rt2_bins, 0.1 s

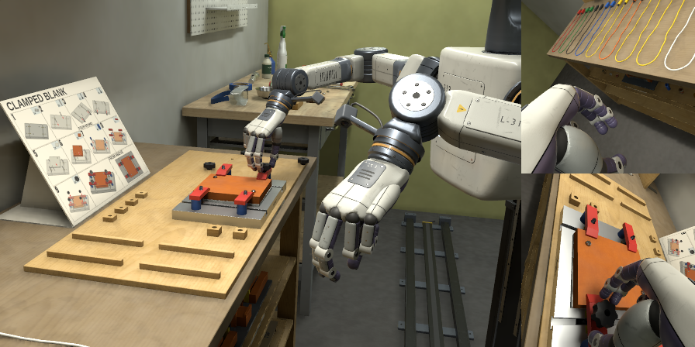R 449 -323 88, 2 2 -100, 78 63 3, 40, tips 15 20 124, 24 74 125, 6 74 125, -10 40 66, -21 39 60. L 505 413 167, 4 0 -100, -85 -53 -4, 32, tips 15 -23 124, 23 -70 126, 6 -70 125, -10 -40 66, -22 -39 59. Base. Camera 752 1081 494, -20 -94 -29, -98 20 3

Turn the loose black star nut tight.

0 128 128 128 128 128 160 150 128 128 128 128 128 128 128 128 128 128 128 128 128 128 128 128 128 128 128 128 128 171 128 128 128 128 128 128 128 128 128 128 128 128 128 128 128 128 128 128
